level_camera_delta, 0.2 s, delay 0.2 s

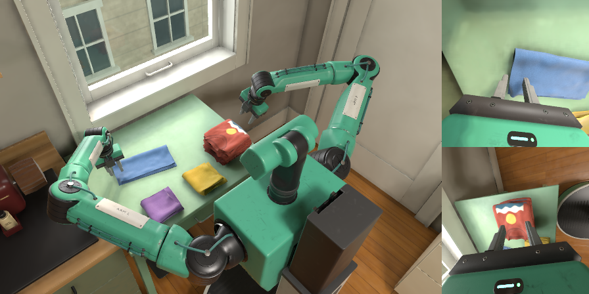R 111 951 1034, -20 95 23, 62 31 -72, 44. L -422 1119 888, 11 99 5, 89 -12 43, 33. Base. Camera 1912, 0 74 67, 100 -1 0

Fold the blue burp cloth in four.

R500500500 L499516500 B500500500
